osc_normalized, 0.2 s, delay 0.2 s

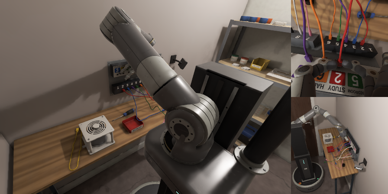R -223 -679 1127, -4 -45 -89, 99 7 -9, 11, tips 0 -18 156, 30 123 158, 0 17 161, -30 126 156. Base. Camera 359 144 1562, -54 -64 -55, -79 61 7

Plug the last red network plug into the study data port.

[0.012, 0.043, -0.002, 0.000, -0.020, -0.001, 0.80, 0.000, -0.009, 0.003, 0.000, 0.000, 0.000, 0.000, 0.000, 0.000, 0.000, 0.000, 0.000, 0.000, 0.000, 0.000]
